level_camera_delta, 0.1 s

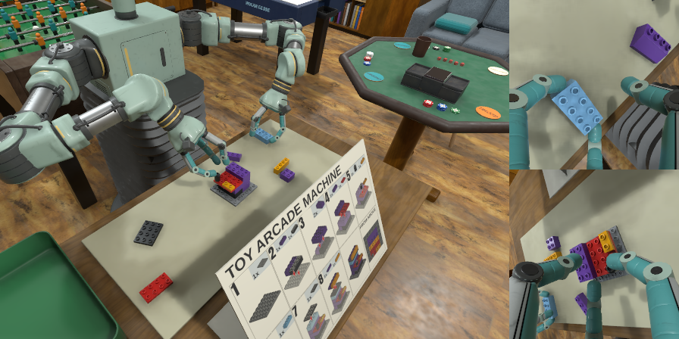R -71 539 577, 63 77 -9, -76 64 12, 33, tips 0 -24 147, 21 13 147, -21 12 146. L 48 619 820, -36 86 -36, -60 -51 -61, 71, tips 0 42 146, 38 -21 147, -38 -21 146. Base. Camera 656, 3 69 72, 100 -5 0

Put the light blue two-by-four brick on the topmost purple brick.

R500500500500500500499t500500500i500500500m500500500 L500500500500500500501t500501500i499499500m501499500 B500500500
